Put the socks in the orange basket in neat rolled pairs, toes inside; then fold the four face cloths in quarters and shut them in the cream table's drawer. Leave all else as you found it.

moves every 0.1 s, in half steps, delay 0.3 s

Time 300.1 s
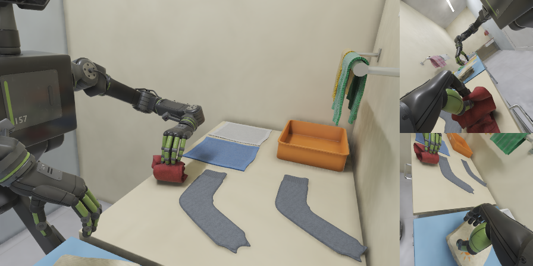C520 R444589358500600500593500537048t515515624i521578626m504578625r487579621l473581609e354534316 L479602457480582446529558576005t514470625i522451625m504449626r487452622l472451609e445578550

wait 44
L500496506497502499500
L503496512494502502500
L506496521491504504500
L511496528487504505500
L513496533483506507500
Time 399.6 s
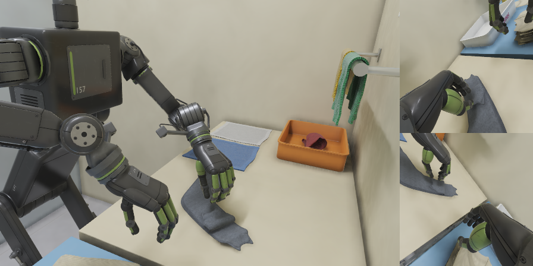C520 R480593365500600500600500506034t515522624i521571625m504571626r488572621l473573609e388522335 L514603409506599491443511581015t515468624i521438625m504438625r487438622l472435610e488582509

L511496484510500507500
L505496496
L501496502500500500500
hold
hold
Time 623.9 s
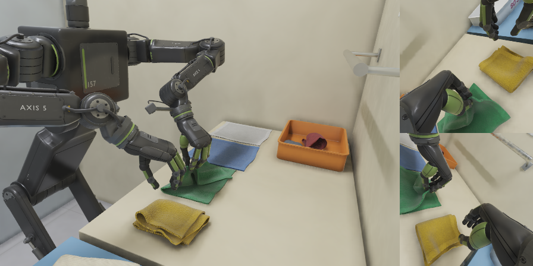C520 R484586397518598504596482520024t515527624i521566625m504567625r488567622l473569610e386532353 L502597438497600503424495565001t514467624i520451625m504452625r488453622l472451610e512521519

L521522493504502505500e499512492
L522520490502502505500e499512487
Re503502501 L518528492504500505500
L518524492503500503500
L515530495504502505500
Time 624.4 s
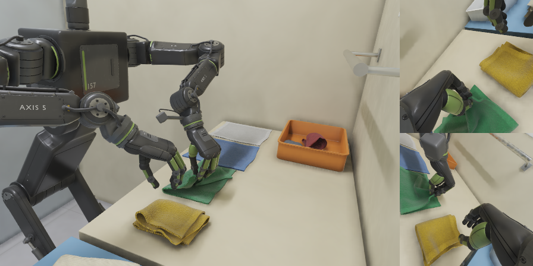C520 R484586397517598504596482520024t515527624i521566625m504567625r488567622l473569609e386532353 L507604435492599507425489565001t514467624i520451625m504452625r488453622l472451610e512524517

L515524493504504505500
L513528494505504506500
L511524495505504506500
L509520496504504505500e495508485
L505514498
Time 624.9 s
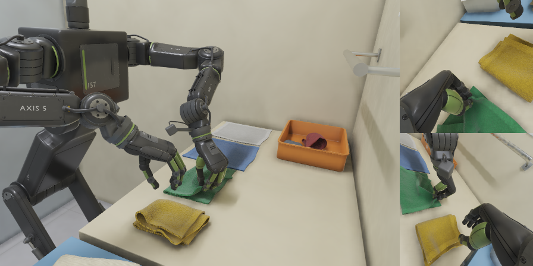C520 R484586397518598504596482520024t515527624i521566625m504567625r488567622l473569610e386533353 L512612433488599512427483566001t514467624i520451625m504452625r488453622l472451610e511529514

L503506501501500502500
L501502502
hold
hold
hold
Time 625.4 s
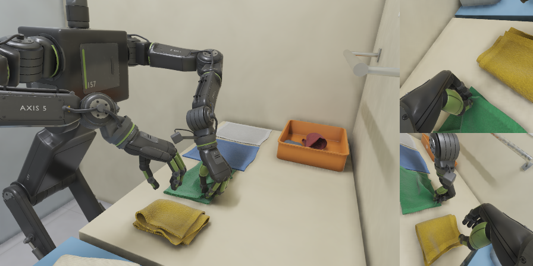C520 R484586397518598504596482520024t515527624i521566625m504567625r488567622l473569610e386532353 L513615432485598515429479567001t514467624i520451625m504452625r488453622l472451610e511530512

L502496499t502485495i500509496m500502498r499498500l500499500
L506496495t502494498i501498500m500493500r499492500l499491501
L506496495t501504500i501484502m500484501r499482500l499484501
L504496498t500508501i500483501m500488500r500481500l500484500
L504496498t500509501i500484500m500487500r501488500
L504496498i500493499r501495500l501494499
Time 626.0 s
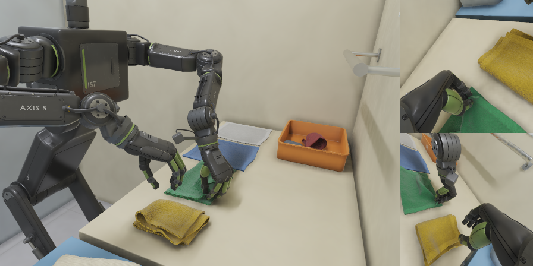C520 R484586397518598504596482520024t515527624i521566625m504567625r488567622l473569610e386532353 L514615431485598514429479567006t515466623i521446626m504445625r487444622l471442611e510530511

L502498499t500501500i500498499
L502498499
hold
hold
L499492503
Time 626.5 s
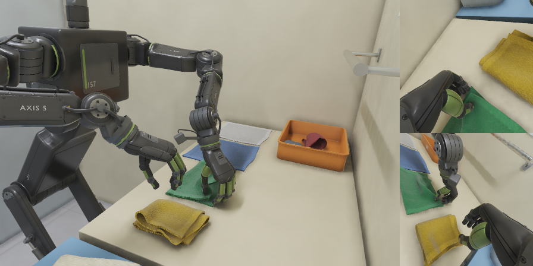C520 R484586397518598504596482520024t515527624i521566625m504567625r488567622l473569610e386532353 L516615430485598514429479567027t515474624i521432625m504432625r488432622l472430610e510531510

L501484502
L504474500
L504466500
L505462502499498498500
L508466507498496496500
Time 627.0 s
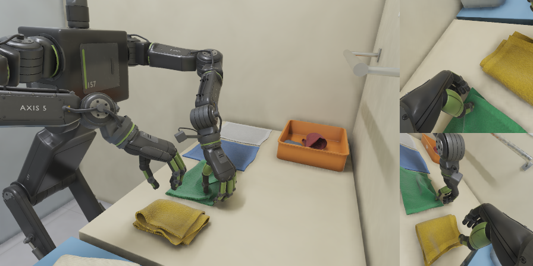C520 R484586397518598504596482520024t515527624i521566625m504567625r488567622l473569610e386532353 L516612430485598514429479567027t515474624i521432625m504432625r488432622l472430609e510529510

Re502498499 L513470520496494495500e505476520
L518474536496492495500
L521478547496490495500
L524480555495488494500
L526486558495490494500
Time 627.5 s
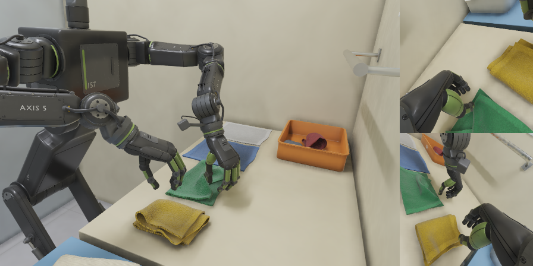C520 R484586397518598504596482520024t515527624i521566625m504567625r488567622l473569610e386532353 L519604432487598512426483565027t515474624i521432625m504432625r488432622l472430609e511525513

L525490557496490495500
L524496553496488495500e503492545
L521500547496486495500
L520502546498486496500
L521506547499486498500
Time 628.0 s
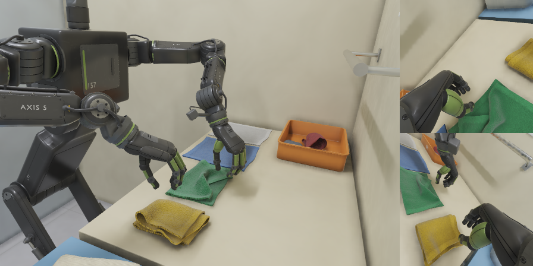C520 R484586398518598504596482520024t515527624i521566625m504567625r488567622l473569610e386532353 L526601447492599506418490557027t515474624i521432625m504432625r488432622l472430609e513521530

L519510548498486496500
L519512546498486496500
L516514541498486496500
L516512535499488498500
L509510525499492498500
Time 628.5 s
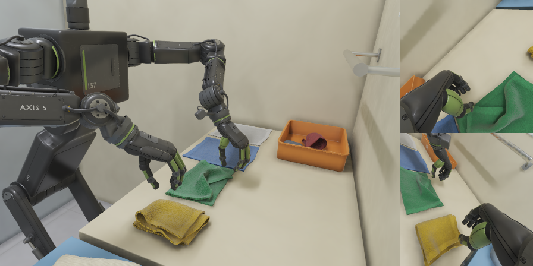C520 R484586397518598504596482520024t515527624i521566625m504567625r488567622l473569610e386532353 L532603459494600503411493546027t515474624i521432625m504432625r488432622l472430609e513523540

L505504515
L501502506500498500500e500498500
Le501496497
Re503504501
hold
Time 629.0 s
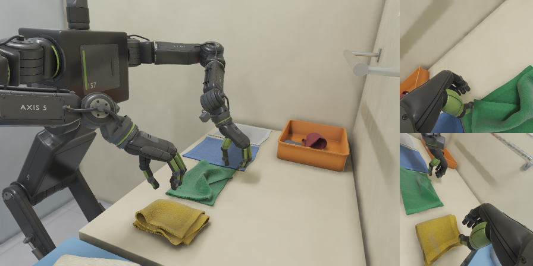C520 R484586398518598504596482520024t515527624i521566625m504567625r488567622l473569609e386532353 L534606464495600502408495540027t515474624i521432625m504432625r488432622l472430609e513524544

hold
hold
hold
L500506504500498500500t500497500r500501500l500501500
L501514506500494500500t501491498i500503499m500501499
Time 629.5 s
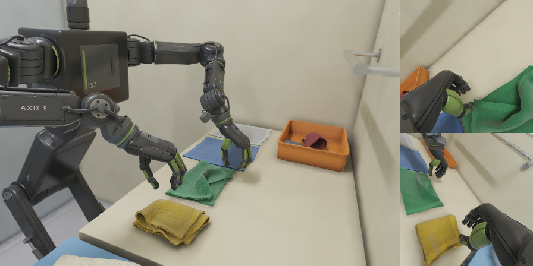C520 R484586398518598504596482520024t515527624i521566625m504567625r488567622l473569610e386533353 L534606464495600502408495540027t515474624i521432625m504432625r488432622l472430609e513524543

L501524508501490502500t500497499i500501500m500501500
L501528506501488502500t501493498i500503499m500502500e501514488
L500530504501492502500t501490497i500505499m500503500e501512488
L499530503500496500500t501489497i500506499
L499526503500498500500t499509502i500498501m500500501
L498518501
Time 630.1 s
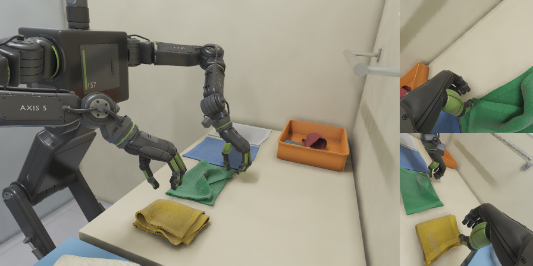C520 R484586398518598504596482520024t515527624i521566625m504567625r488567622l473569610e386533353 L535611465494600503406493533017t516466623i521435624m504433625r488433622l472431610e513528541

L498510501t499511503
L499502503t500505502
Lt500505502
Lt500505501
Lt500497501i500504501m500505500r500505500l500506500
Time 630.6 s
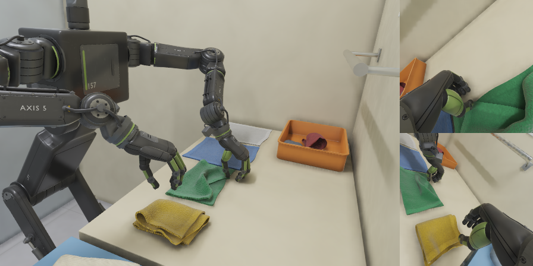C520 R484586397518598504596482520024t515527624i521566625m504567625r488567622l473569610e386533353 L535616465494600503405493532021t515470624i521434625m504434626r488433622l472431610e513531540

L494502505499500498500t500495500i500504500
L490500507498500496500t500494500i500505500m500506500r500506500l501506500
L490500507498500496500t500493500i500506500m500506500r500506500l501506500
L492502506498500495500t500495500i500505500m500506500r500506500l500506500
L494500505498500495500t500494500i500506500m500506500r500506500l500506500
L492500506498498495500t501494500i500506500m500506500r500506500l500506500
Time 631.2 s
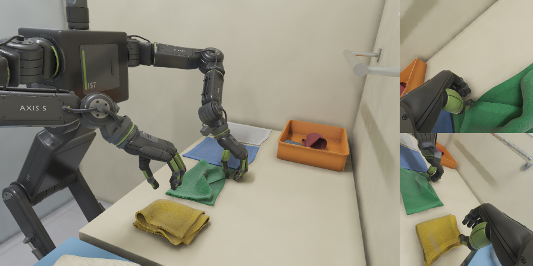C520 R484586397518598504596482520024t515527624i521566625m504567625r488567622l473569610e386533353 L534616466495600502405495532012t515466625i521439626m504440626r488439622l472438610e513531541

L494500505498498495500t501494500i500506500m500506500r500506500l500506500
L497500503498500496500t500494499i500507499m500506499r500506500l500506499
Lt500494499i500507498m500505499r500505499
Lt501494498i499505498m500502499
Lt501487496i499508497m500503498
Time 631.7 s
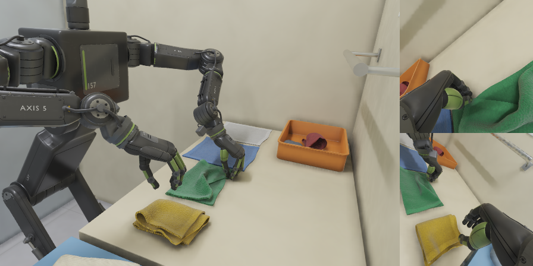C520 R484586398518598504596482520024t515527624i521566625m504567625r488567622l473569610e386533353 L533616466500600500405500531000t515458625i521448626m504450626r488450622l472449609e513532542

Lt502481493i499511496m500505497
Lt502480492
hold
Li497511495m501506497
hold
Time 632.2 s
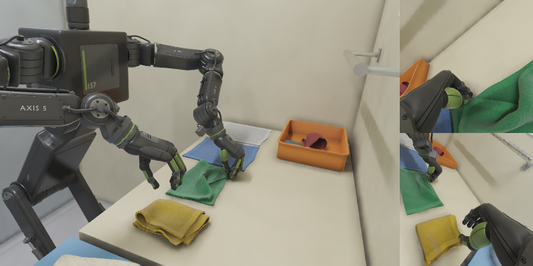C520 R484586397518598504596482520024t515527624i521566625m504567625r488567622l473569610e386533353 L533616466500600500405500532000t514455625i523450626m503451625r488453621l472451609e513532542

L497498503
L498494505
L499488507
L501484508
L502482510
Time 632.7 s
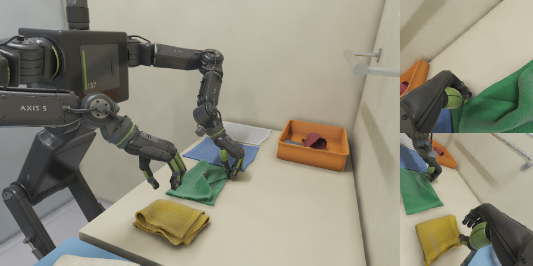C520 R484586397518598504596482520024t515527624i521566625m504567625r488567622l473569609e386533353 L532616466500600500405500532000t513454624i520448626m503452625r488453621l472451609e513532543

L500482509
L499484507i500513495e500486500
hold
hold
Lt501503501i499501500m501498500r500496500l500497500
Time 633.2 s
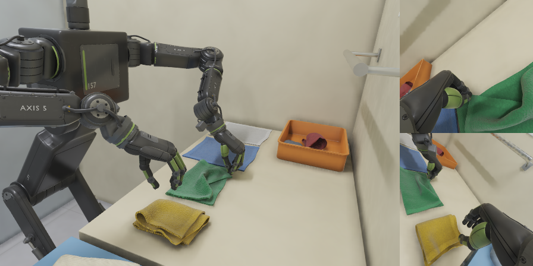C520 R484586398518598504596482520024t515527624i521566625m504567625r488567622l473569609e386532353 L533612468500600500405500532000t514454624i521448626m503452625r488453621l472451609e512529545

hold
L499496503t501501500i499502499
Li499503499
hold
Lt501497499
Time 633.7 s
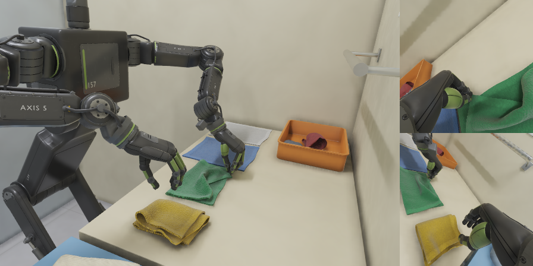C520 R484586398518598504596482520024t515527624i521566625m504567625r488567622l473569610e386532353 L533612468500600500405500532000t514457625i522448626m504450626r488449621l472448609e512529545

hold
hold
hold
hold
hold
Lt501498499
Li501500500
hold
Lt501497499
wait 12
R501498506498498501500t500501500i500499500m500498500r500499500l500499500
R504498509t500504499i500498500m501500500 L498498501
R510498517499496503500t500501500i500501500m500501500 L496498500
R515500524499496503500i500500501m500499500 L494498501
R519502533499492503500i500500501 L493500499
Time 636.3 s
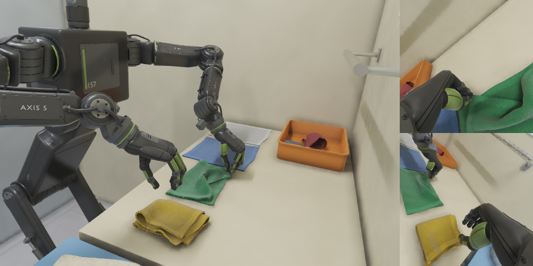C520 R484586398517598503596482521023t515528624i521566625m504566625r488566622l472568610e387532353 L533612468500600500405500532000t514458624i522449626m504450625r488449621l472448609e512528545

R523504538500490504500i500499499 L491500500t500498499
R525506541498490505500i500499499 L490498498
R526508543497490503500 L490498498
R525510541497490503500 L490498498t501497499m500501499
R524514540498488505500 L491500500i500500499
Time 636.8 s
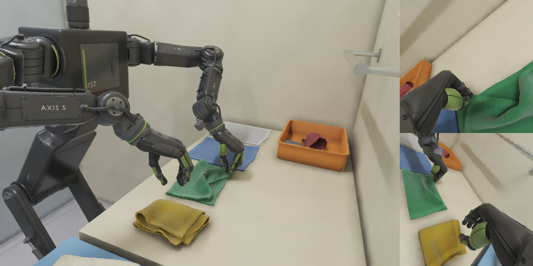C520 R489587404514599504595485526022t515528624i521565626m504565625r488566622l472568610e395534354 L531612468500600500405500532000t514458624i522449626m504450625r488449621l472448609e513529544

R524516540498488505500 L493500499t501496499
R524516540498490505500 L493500499
R522516539500490504500 Lt500497499
R520518535500490504500 L496498500
R519520533497490503500e545504517 L496498500
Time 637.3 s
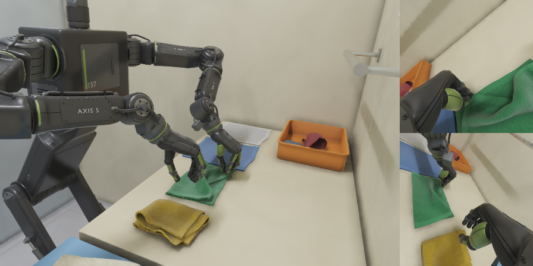C520 R496591416509600503593491537022t515528624i521565625m504565625r488566622l472568610e412538357 L529612467500600500405500532000t514459624i522450625m504450625r488449621l472448609e513530543

R520520535497488503500 L496500500
R520522535497488503500 L496502502
R520526535499490503500 L498502501
R519532533499490503500 L497504499
R518534531497490503500 L497504499
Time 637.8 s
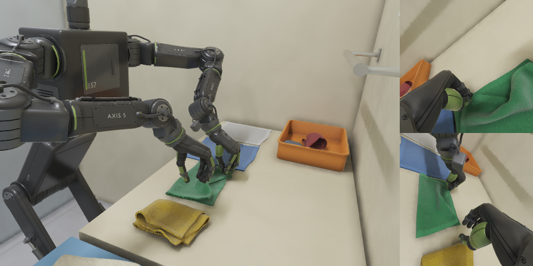C520 R502597425504600502589495546022t515528624i521565625m504565625r488566622l472568610e424540362 L529613466500600500405500532000t514459624i522451625m504450625r488449621l472448609e513530543

R515538528497490503500 L497504499
R512540523499490503500 L498506501t501494499i500501500m500503500r500502500
R508538514498492501500 L496506502t502488496i499505498m500505499r500504500l500503500
R502536505 L496506502t502481494i499508497m500506498
R501532502 L497506499t502481493i498510496
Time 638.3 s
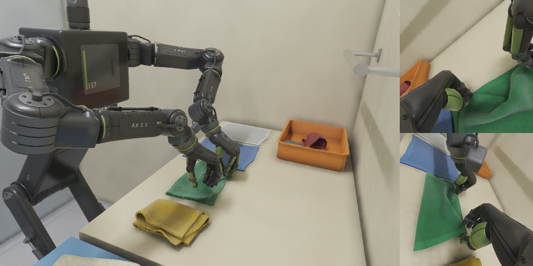C520 R507606434500600500584499554022t515528624i521565625m504565625r488566622l472568610e433544368 L528614466500600500405500532000t514459624i522451625m504450625r488449621l472448609e513531542

R500526500 L497506499
R498518501
R498512501m500501501 Lt504483494i498511496
Ri500501500
hold
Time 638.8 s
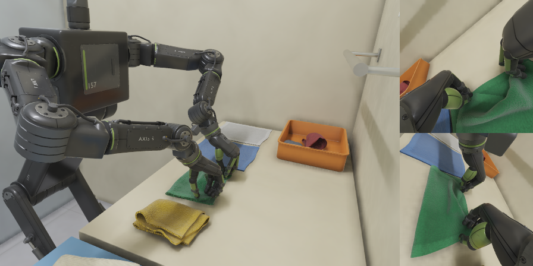C520 R508615435500600500583500556021t515528624i521565625m504564625r488566622l472568610e434549370 L528616466500600500405500532000t513455624i522450626m503452625r488453621l472451609e513532542

Ri500502501m500503502
hold
L499504503
Rm500504502 L500504504500498500500
L501504508500496500500
Ri500503500 L506502513500494500500
L507502516502492499500
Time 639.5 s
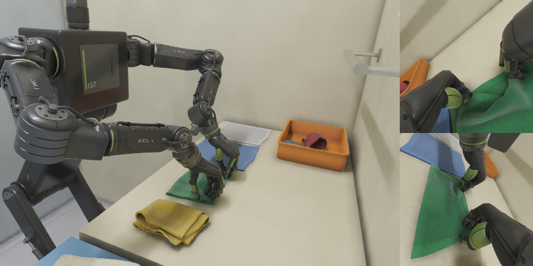C520 R508615435501600500583499556021t515528624i521564625m504564625r488566622l472568610e434549370 L528616466500600500405500531000t513454624i521450626m503452625r488453621l472451609e513532542

Rm500505502 L509504520502488499500e500498504
Ri500502501 L510504522500488500500e500494504
L511502524500488500500e499498507
L511502526500488500500
L511502526500486500500
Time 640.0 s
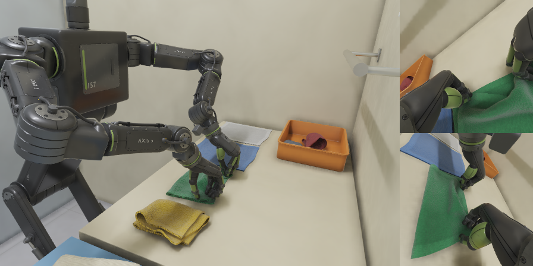C520 R508615435501600500583499556023t515528624i521566625m504566625r488566622l472568610e434549371 L530616469500600500403500524000t513454624i521450626m503452625r488453621l472451609e513532543

L510502526503486501500
Ri500501500 L508502523503486501500
Rm500502501 L508502523500486500500
Rt501499500 L509502525500486500500
R497508499499500503500i499500500 L508502523502486499500
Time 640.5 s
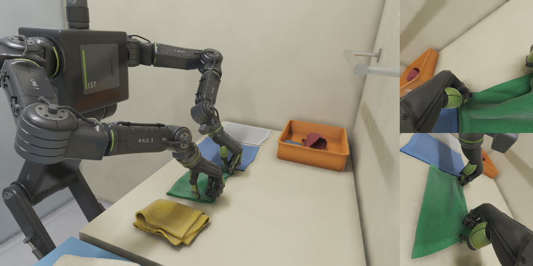C520 R508615435501600500582499557023t515529624i521566626m504566625r488566622l472568610e434549371 L532616474500600500401500514000t513454624i521450626m503452625r488453621l472451609e512532546

L506502517502490499500
L503502512500494500500
R495508498m500502501 L501502508
Rt500500501i501500500
Rm500501501
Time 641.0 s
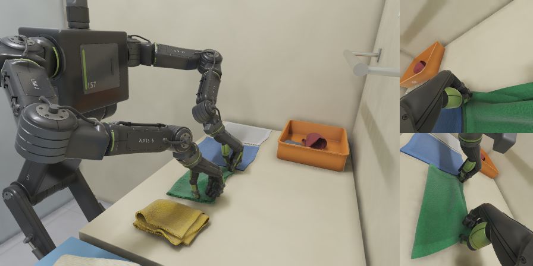C520 R509615435501600500582499557023t515528624i520566625m504566625r488566622l472568610e434549371 L534616478500600500400500503000t513454624i521450626m503452625r488453621l472451609e512533547

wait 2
L502502504
L506502504502498499500
L510502507502496499500
L511502506500494500500
Rt500499499 L514502507500494500500
Rm500500501 L516502506500494500500
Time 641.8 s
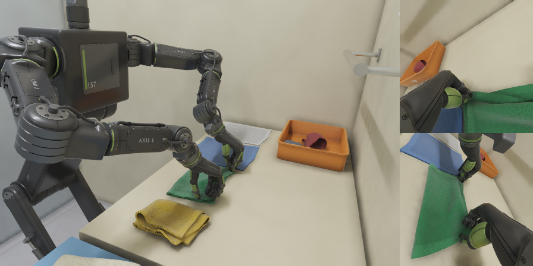C520 R509615435501600500582499557022t515529625i521566625m504566625r488566622l472568610e434549371 L535616479500600500400500502000t513454624i521450626m503452625r488453621l472451609e512533548

Ri499499500 L513502505
Rt500499500 L513502505502496499500
L511502506502496499500
L509502505500496500500
hold
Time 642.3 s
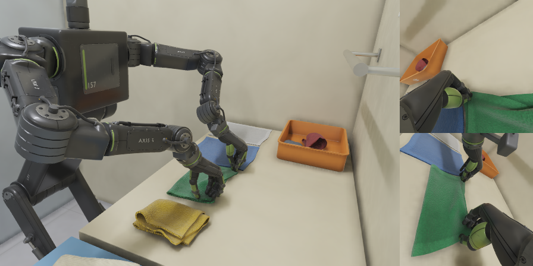C520 R509615435501600500582499557023t515528624i521565625m504566625r488566622l472568610e434549371 L539616479500600499400500498000t513454624i521450626m503452625r488453621l472451609e512533548

Rt500499501
hold
Ri501500501
hold
R496508495
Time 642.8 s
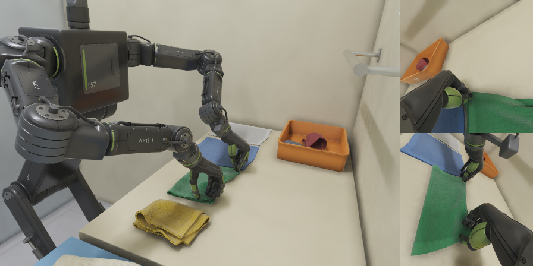C520 R509615435501600500582499557022t515528625i521565626m504565626r488566622l472568610e434549371 L540616480500600499400500496000t513454624i521450626m503452625r488453621l472451609e512533547

R497508493
R497508488i500501499
R498506486m499500500
R500506485t500499500
R498506486 L499500503
R497502488 L499496503
R496498491t499499500i499499500e501490497 L499490503502502499500e502488499
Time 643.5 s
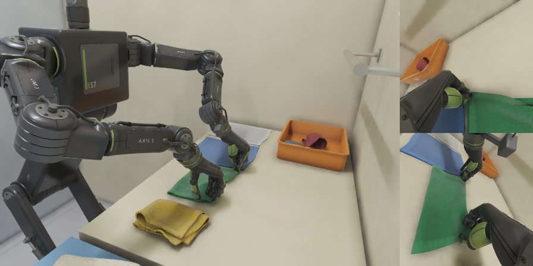C520 R509615435501600500582499557023t516528625i521566625m504566626r488566622l472568610e434548370 L540616480500600499400500496000t513454624i521450626m503452625r488453621l472451609e512533548

R495490494500502500500 L498476501502506499500
R496480495t499499500 L497460497500510500500m501505497
R494470496501504497500 L492454497500512500500
R492462497501504497500 L492454497500514500500
R490460493503504497500i501500500m501500500 L491464495500520500500
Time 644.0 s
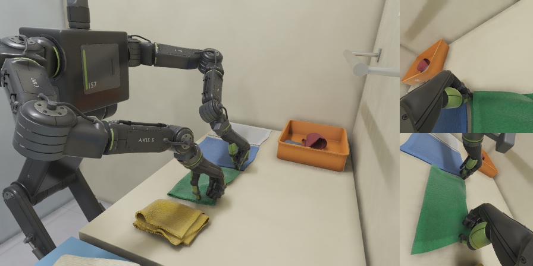C520 R509614433501600500583499556022t515528624i521565625m503565625r488566622l472568610e433546369 L540613480500600500400500499000t513454624i521450626m503452626r488453621l472451609e512530549

R491462491503506497500 L490476493500524500500t502503500i500500499m501498500r500496500l501496500
R488468488503508497500e494494496 L487484490501528502500e497482512
R484472483503508497500e481488487 L484484489501530502500
R479474479502510495500 L482484488500532500500t501499500m500499500
R478476475502510495500 L479484487500532500500t501497499
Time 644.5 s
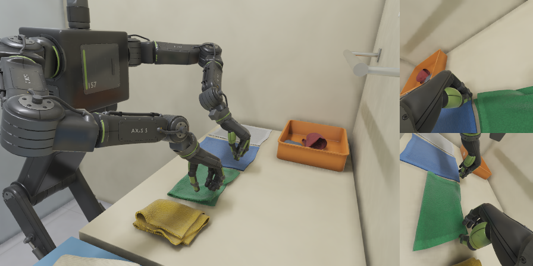C520 R508605431504600502585496553023t515528624i521565625m504566626r488566622l472568610e429543366 L538604478500600500401500516000t513456624i521450626m504451625r488451621l473449609e511525553

R474478470501510497500 L476486486501532502500
R472480467501510497500 L478488486501530502500t502498499
R471480465503510497500 L477490484501530502500t502498499
R471482465503510497500 L475490483500532500500i501498500m500501499
R470482463502510495500 L474492481500532500500t502497499e500486500
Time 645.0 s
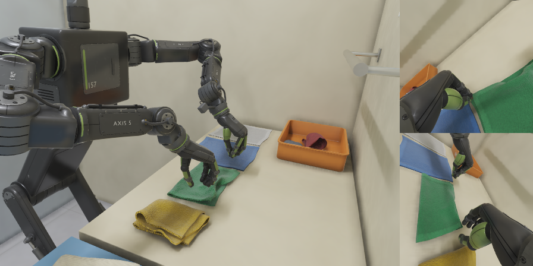C520 R502599424507600503589492545023t515528624i521565625m504566626r488566622l472568610e419541360 L533601475499600501410499544000t513458624i521451625m504449626r488449621l473447609e510522557

R470482463502510495500 L474494481501532502500
R470482463501510497500 L476494480501532502500t501497499
R471482465501510497500 L477494482501530502500m500501500
R475480468501510497500 L476496480500530500500
R475480469501510497500 L476496480500532500500
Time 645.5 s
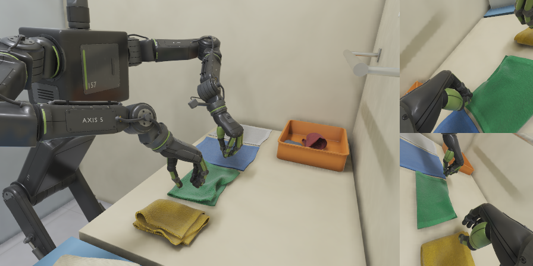C520 R495594414512599504593487536023t515528624i521565625m504566626r488566622l472568610e405538356 L527599470498600502427497569000t513458624i522451625m504450625r488449621l473447609e510519556

R475480469501510497500 L476498480501532502500
R475482469501510497500 L476498480501530502500e504484479
R476482471501508497500 L475498478500530500500t501498499e504480474
R480482474501508497500 L474498476500532500500
R484486479501508497500 L474500476500532500500t501497499
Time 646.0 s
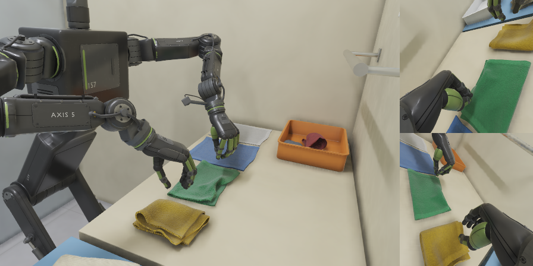C520 R489590405515599504595485528023t515528624i521565625m504566626r488566622l472568610e396536354 L522598465499600503448496585000t513458624i522451625m504450625r488449621l473447609e510517554

R486490484 L476500476500532500500
R491492491500504500500 L476500476500530500500e505498472
R496494495 L475498474500530500500e505510478
R497496499 L473500473501532502500t501497499e506512473
L473502473501532502500e505510467
